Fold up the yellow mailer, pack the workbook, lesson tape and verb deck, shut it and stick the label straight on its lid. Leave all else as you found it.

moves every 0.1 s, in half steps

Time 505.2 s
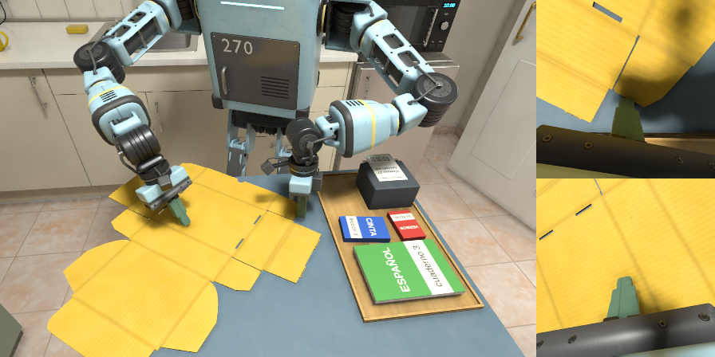C540 R455652386538590480434512426000e395585461 L527653397507599487523511597000e596586424

R485504513509496493500 L471506586523498494500e475512492
R485504513509496493500 L467504584523498494500e469512489
R489504513509494493500 L467504580520498496500e469516491
R491504511506496495500 L473502564516498497500
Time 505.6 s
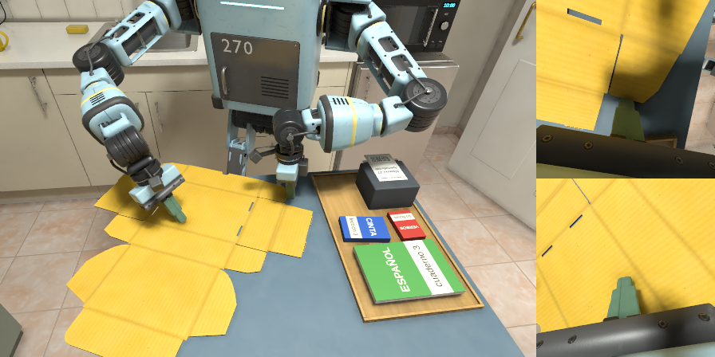C540 R453652389544589487437520425000e393586463 L521653414511599501521496598000e591588423

R493504509506498497500 L480502549514500497500
R495504508504498498500 L488502527
hold
L498504506502500500500
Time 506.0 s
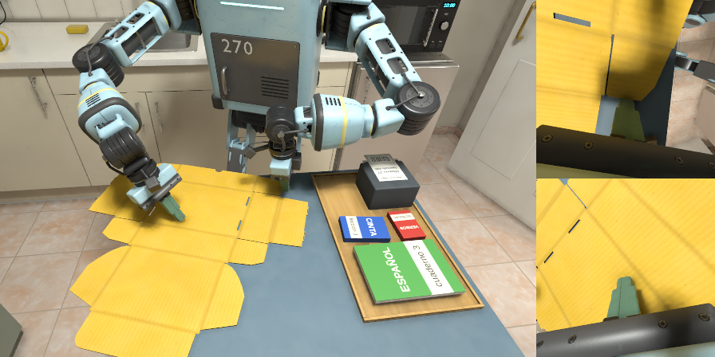C540 R452652390546588490439523424000e393587463 L518653420512599507521490597000e588590422

hold
R500506502
R500510502
R500514502e502500498
Re502500498
L500504502
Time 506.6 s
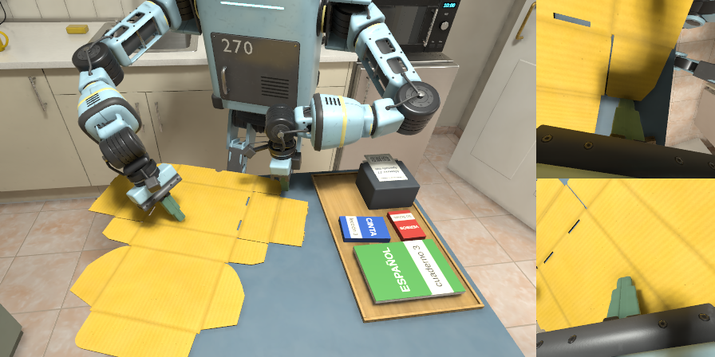C540 R452652390546588489439523424000e393586463 L518653420512599507521490597000e588590422

R500514502502500500500
hold
L502500502
L507484507
R500516502 L507466511500500500500
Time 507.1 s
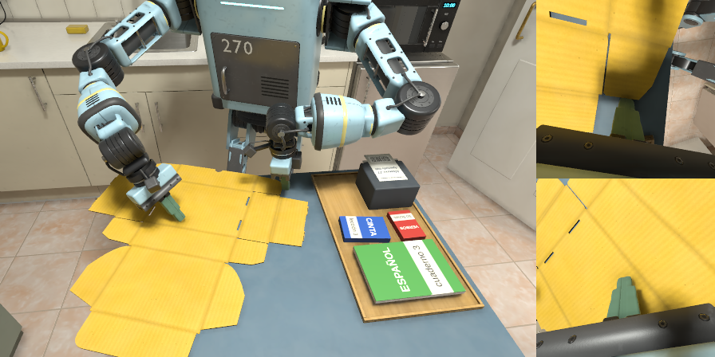C540 R452652390546588490439523424000e393586463 L519652421512599508521489597000e588590422

L466470525492498505500
L418488543487498509500
L389500555483498513500
L381504554481498514500
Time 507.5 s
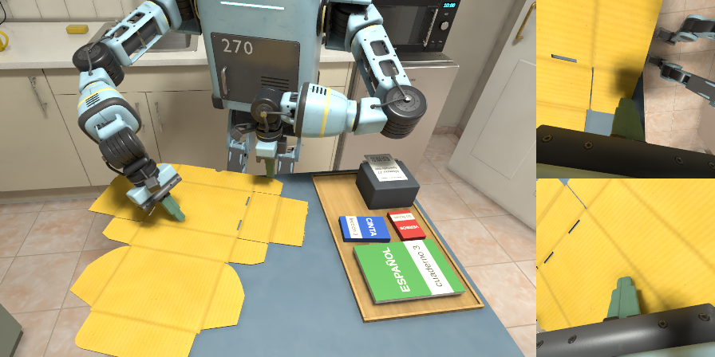C540 R452652390546588490439523424000e393586463 L504648430506600499520500598000e577593420

L383506555481498512500
L391512551483498513500e391526505
L427530530489498509500
L467546505
